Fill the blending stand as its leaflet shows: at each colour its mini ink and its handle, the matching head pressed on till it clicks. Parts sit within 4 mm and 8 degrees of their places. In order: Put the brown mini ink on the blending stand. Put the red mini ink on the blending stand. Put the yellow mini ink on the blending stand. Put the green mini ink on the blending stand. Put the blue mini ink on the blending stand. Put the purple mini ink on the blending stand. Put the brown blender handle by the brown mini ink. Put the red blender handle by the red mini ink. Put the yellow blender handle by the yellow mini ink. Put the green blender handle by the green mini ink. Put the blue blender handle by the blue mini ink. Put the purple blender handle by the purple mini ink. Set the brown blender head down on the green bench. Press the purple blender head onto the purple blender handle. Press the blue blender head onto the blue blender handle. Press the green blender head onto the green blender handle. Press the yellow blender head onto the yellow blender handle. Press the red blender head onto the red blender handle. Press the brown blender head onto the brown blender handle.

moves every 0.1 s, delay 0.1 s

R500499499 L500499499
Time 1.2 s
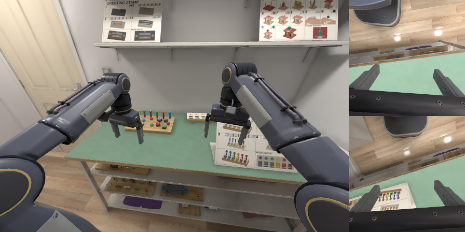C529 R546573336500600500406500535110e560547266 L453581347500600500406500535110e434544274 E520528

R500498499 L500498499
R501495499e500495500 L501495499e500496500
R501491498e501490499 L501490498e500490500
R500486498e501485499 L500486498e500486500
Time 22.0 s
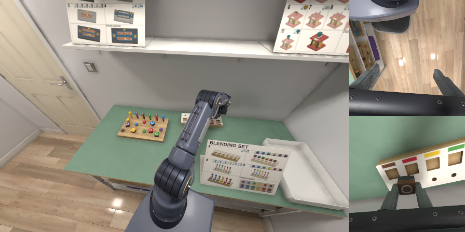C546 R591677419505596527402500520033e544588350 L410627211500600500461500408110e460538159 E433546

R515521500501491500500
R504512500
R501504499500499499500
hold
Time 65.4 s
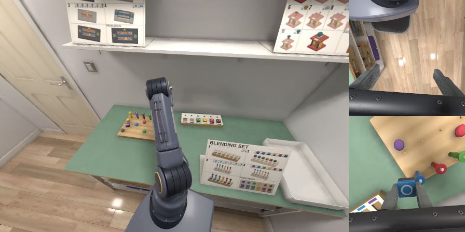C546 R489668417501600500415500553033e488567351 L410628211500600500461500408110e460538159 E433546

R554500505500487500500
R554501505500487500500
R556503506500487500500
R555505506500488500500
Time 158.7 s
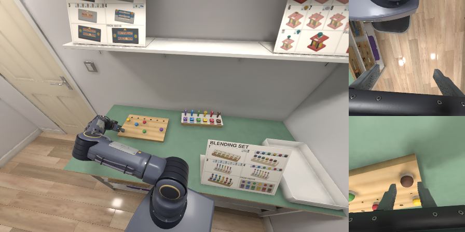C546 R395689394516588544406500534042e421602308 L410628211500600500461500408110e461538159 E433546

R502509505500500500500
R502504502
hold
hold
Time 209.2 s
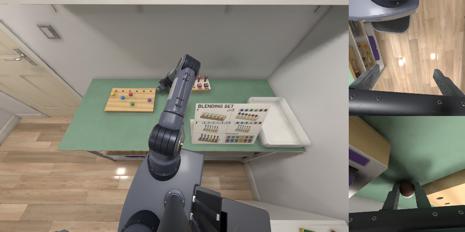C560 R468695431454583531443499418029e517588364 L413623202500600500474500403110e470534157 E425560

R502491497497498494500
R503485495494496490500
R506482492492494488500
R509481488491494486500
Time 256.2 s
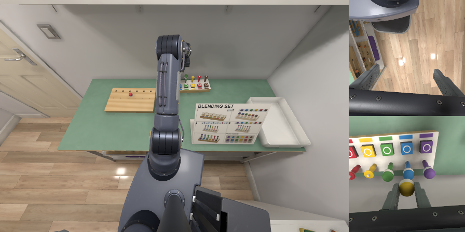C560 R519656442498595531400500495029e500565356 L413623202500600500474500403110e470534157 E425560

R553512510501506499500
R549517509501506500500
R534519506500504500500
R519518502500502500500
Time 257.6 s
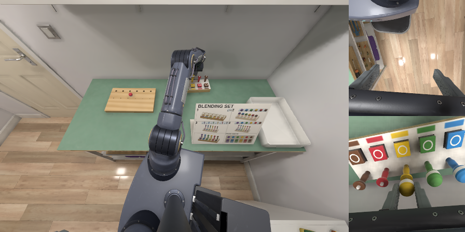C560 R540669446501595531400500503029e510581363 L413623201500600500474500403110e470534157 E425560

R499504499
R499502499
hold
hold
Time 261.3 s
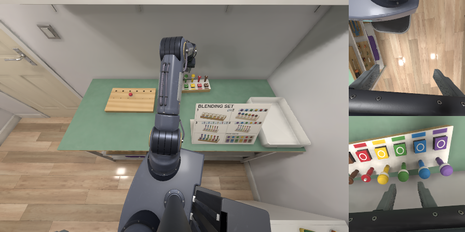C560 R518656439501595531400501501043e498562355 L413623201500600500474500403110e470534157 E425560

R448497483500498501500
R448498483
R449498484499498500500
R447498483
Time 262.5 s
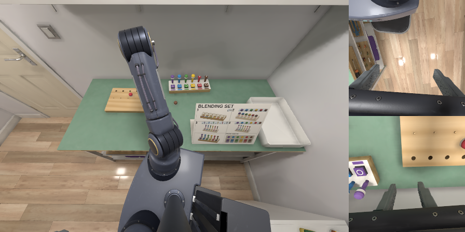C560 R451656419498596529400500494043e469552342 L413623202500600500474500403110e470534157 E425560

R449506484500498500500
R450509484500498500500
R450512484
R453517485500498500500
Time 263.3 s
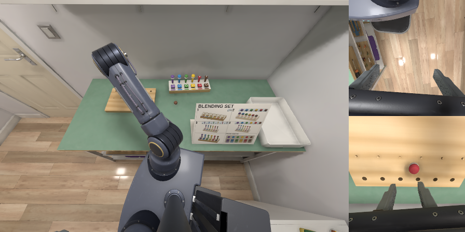C560 R413672408498596527401501489043e445566340 L414623202500600500474500403110e471534157 E425560

R491525497
R499513499
hold
R501499499
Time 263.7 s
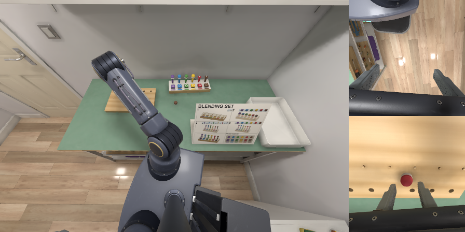C560 R410679407497596528401500489043e442571341 L414623202500600500474500403110e471534157 E425560

hold
R500500499
R500505501
R501511503
R501517505
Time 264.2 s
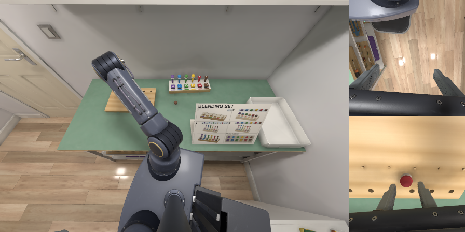C560 R410681407497596528401500489043e442573342 L414623202500600500474500403110e470534157 E425560

R500519505
R500516504
R500509502
R501504501
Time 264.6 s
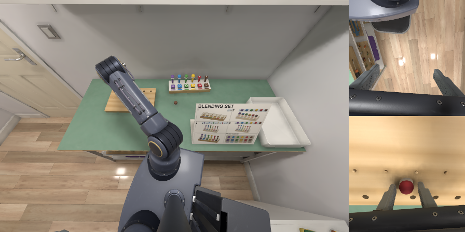C560 R410688410497596528401500489043e441578344 L414623202500600500474500403110e471534157 E425560

hold
hold
R501499499500499500475
hold
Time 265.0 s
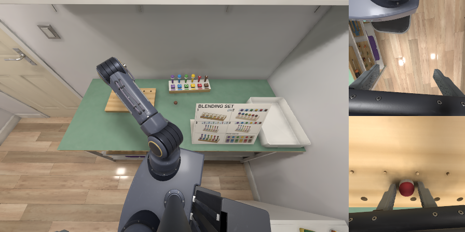C560 R410689410497596528401500488043e441579344 L414623202500600500474500403110e471534157 E425560

hold
hold
hold
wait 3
R501489500500501500500
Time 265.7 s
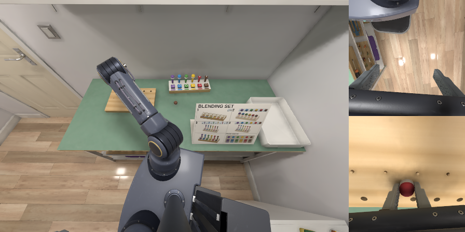C560 R410689410497596528401500488029e441579345 L414623202500600500474500403110e471534157 E425560

R503477500500502500500
R509464501500502500500
R517456503500502500500
R526455506499503500500
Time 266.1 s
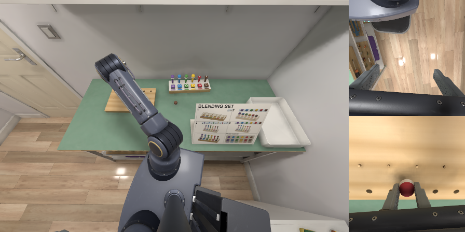C560 R412679410497596528400500490029e445569342 L414623202500600500474500403110e471534157 E425560

R534459507499503500500
R542465510500503500500
R546471511500503500500
R547478511500503500500
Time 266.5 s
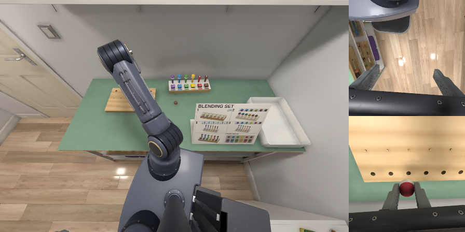C560 R427662414498596528400500494029e457558341 L414623202500600500474500403110e470534157 E425560

R550482512500503499500
R552485512500503499500
R552488512500503500500
R553491512500503500500
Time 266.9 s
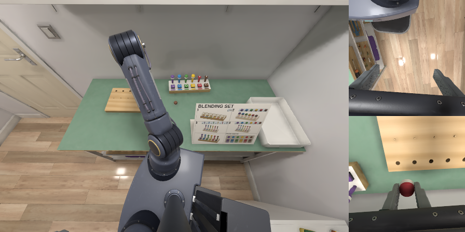C560 R448655420500596527400500499029e468553342 L413623202500600500474500403110e470534157 E425560

R552493512500503500500
R552495512500503500500
R552495512500503500500
R554497513500503500500
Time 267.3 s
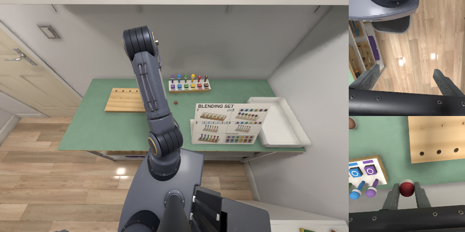C560 R470653425501596527400500503029e478553345 L413623202500600500474500403110e470534157 E425560

R554498513500503500500
R553499512500503500500
R552500512501503500500
R552501512501503500500
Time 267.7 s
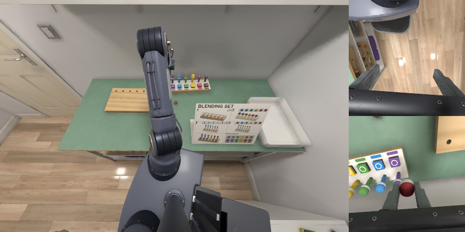C560 R493653431502596527400500507029e486555349 L413623202500600500474500403110e470534157 E425560

R554501512500504500500
R553501512500503500500
R553502512500503500500
R552503512501503500500
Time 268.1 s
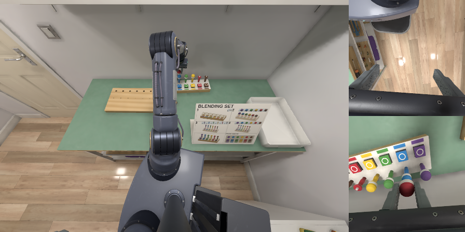C560 R515654437503596527401500512029e496562355 L413623202500600500474500403110e470534157 E425560

R553504512501503499500
R552507512501503500500
R552509512500503500500
R550514511500503500500
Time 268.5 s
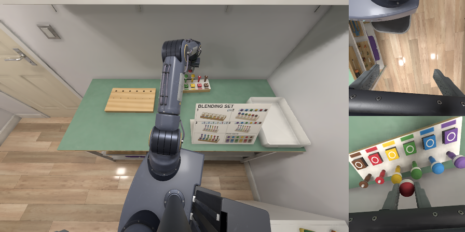C560 R538656442504596527401500516029e507574361 L413623202500600500474500403110e470534157 E425560

R543517510501503500500
R531520507
R517518503
R507511501500501499500
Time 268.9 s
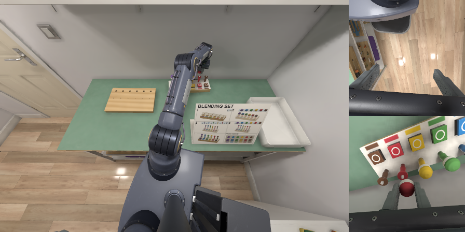C560 R554664446505596527402499520029e516588364 L413623201500600500474500403110e470534157 E425560

hold
hold
hold
R500502498
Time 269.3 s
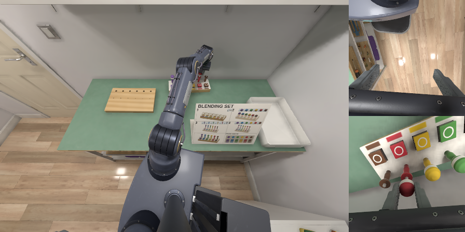C560 R555666447506596527402500520029e516589364 L413623201500600500474500403110e470534157 E425560

R499506498
R499508498
R499507499
R500506499
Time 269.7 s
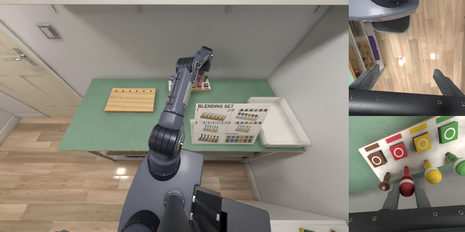C560 R555669446506596527402500520029e516590364 L413623201500600500474500403110e470534157 E425560

R500504499
R500502499
hold
hold
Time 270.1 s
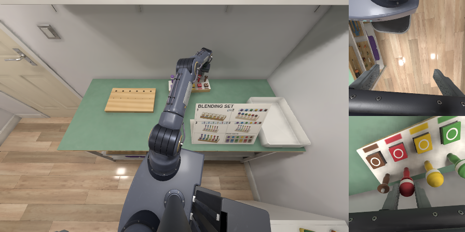C560 R555670447506596527402500520029e516591365 L413623202500600500474500403110e470534157 E425560

R500503498
R500504498
R500504498
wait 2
R500505499
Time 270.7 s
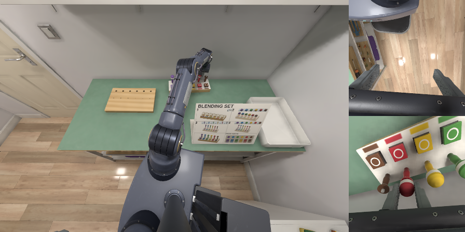C560 R555671447506596527402500520029e516591365 L413623202500600500474500403110e470534157 E425560

R500507499
R499509498
R499510497
R499512497499500501500
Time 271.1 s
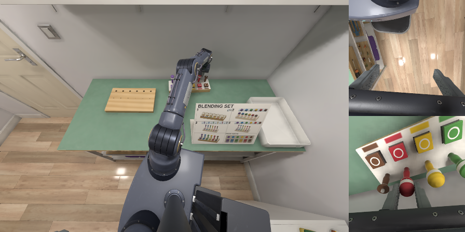C560 R555671447506596528402500520029e516591365 L413623202500600500474500403110e470534158 E425560

R500513498
R500513497
R500516497
R500500499499500500500
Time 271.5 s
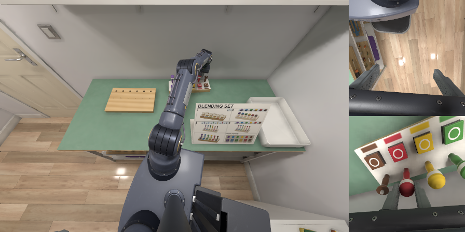C560 R555672448506596529402500520029e517592366 L413623202500600500474500403110e470534158 E425560

hold
hold
hold
hold
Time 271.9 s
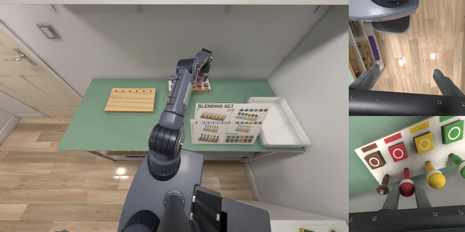C560 R555672447506596527402500520029e517592365 L413623202500600500474500403110e470534157 E425560

hold
R499500497499500500514
hold
hold
hold
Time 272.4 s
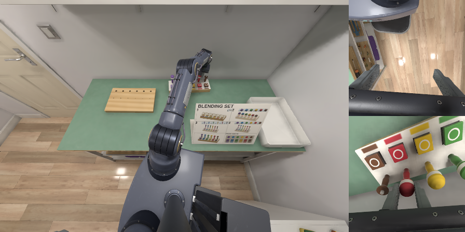C560 R555672447506596527402500520029e516591365 L413623202500600500474500403110e470534157 E425560

hold
hold
hold
hold
R500488499
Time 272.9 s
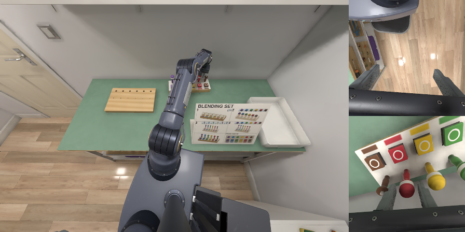C560 R555672446506596527402500520043e516591365 L413623201500600500474500403110e470534157 E425560

R499476498
R494466492
R487465484
R477475474501501500500
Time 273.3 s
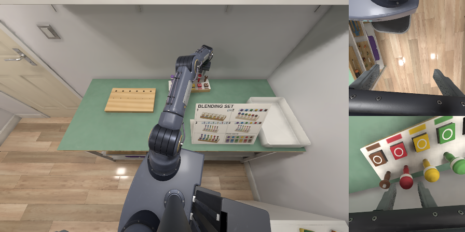C560 R553662444506596527402500520043e513580362 L413623201500600500474500403110e470534157 E425560

R468488465502501500500
R463496460502501500500
R462498457501501500500
R463499457501502500500
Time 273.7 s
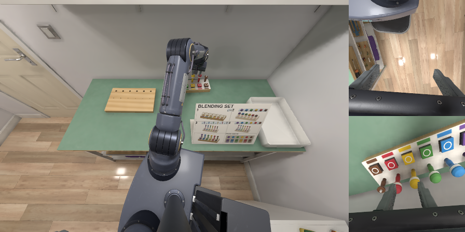C560 R539657430506595530402500522043e503559352 L413623201500600500474500403110e470534157 E425560

R462500457501501500500
R462501458501501500500
R462504458501501500500
R463509458501501500500
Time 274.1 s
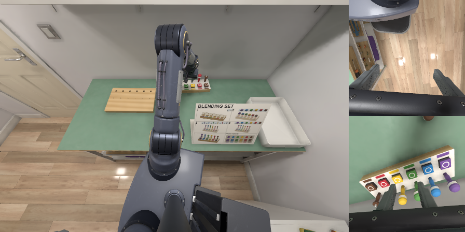C560 R523657413507594532403500523043e497547340 L413623202500600500474500403110e470534157 E425560

R464515459501501499500
R467523463502502499500
R470531467
R478540475501501500500
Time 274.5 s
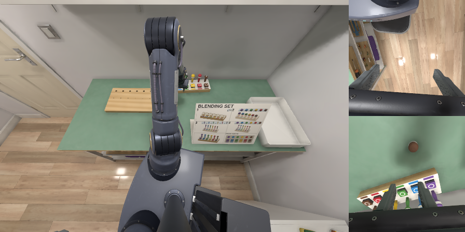C560 R509666396509593535403500525043e491544338 L413623202500600500474500403110e470534157 E425560

R484545482502501500500
R492541489
R496530495
R499517498
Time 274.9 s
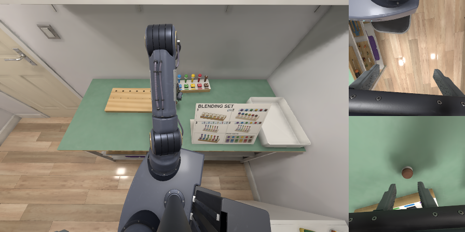C560 R503683390510593536404500527043e492554349 L413623202500600500474500403110e470534157 E425560

hold
hold
hold
R500505502
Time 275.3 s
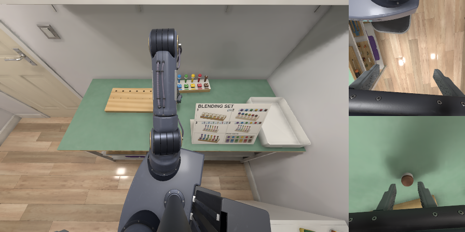C560 R502686390510593536404500526043e493555350 L413623202500600500474500403110e470534157 E425560

R501512505
R502518507
R502519508
R501515506
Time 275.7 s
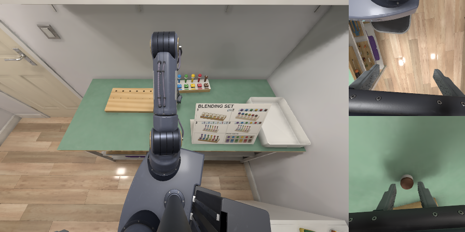C560 R503692392510593536404500526043e493562355 L413623202500600500474500403110e470534157 E425560

R502509503
R501505501
hold
R500499499
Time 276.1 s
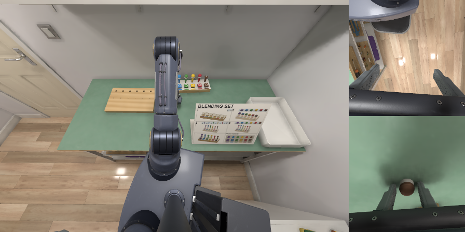C560 R503696394510593536404500526043e494565357 L413623202500600500474500403110e470534157 E425560

R500499499501501500475
hold
R500499499500500500500
R501499499
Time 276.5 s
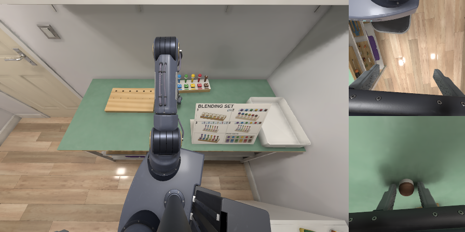C560 R503696394510593537404500527032e494565357 L413623202500600500474500403110e470534157 E425560

hold
hold
hold
hold
R500489499
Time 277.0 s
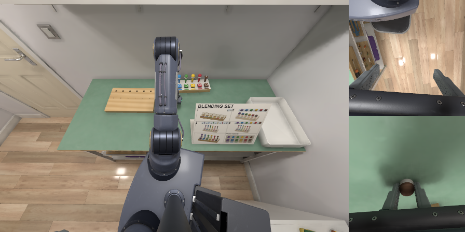C560 R503696394510593536404500527029e494565357 L413623202500600500474500403110e470534157 E425560

R501478500
R504464502
R508455505500501499500
R513451509
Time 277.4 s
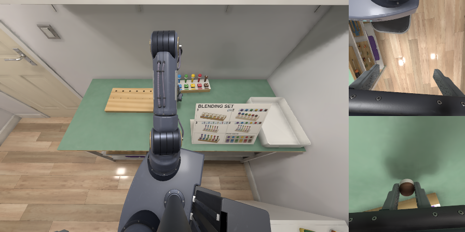C560 R505682395510593536404500527029e492554348 L413623202500600500474500403110e470534157 E425560

R518453514500501500500
R525458519
R531464524
R534473527500501500500
